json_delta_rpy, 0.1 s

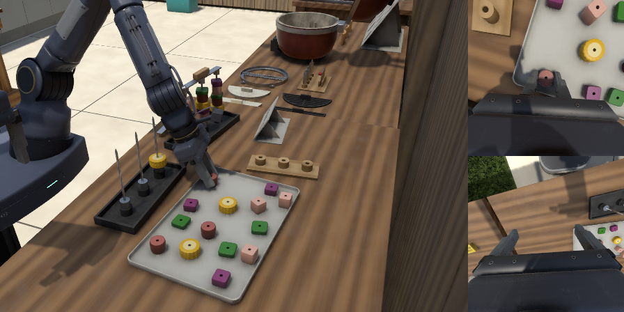R 422 -201 252, 0 0 -100, 0 100 0, 110. L 549 225 24, 40 13 -91, 31 -95 0, 29. Base. Camera 1011 -494 627, -41 74 -54, 88 48 0

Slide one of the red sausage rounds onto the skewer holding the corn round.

{"left": {"position": {"x": -0.3, "y": 0.2, "z": 8.0}, "grip": 0.25}}
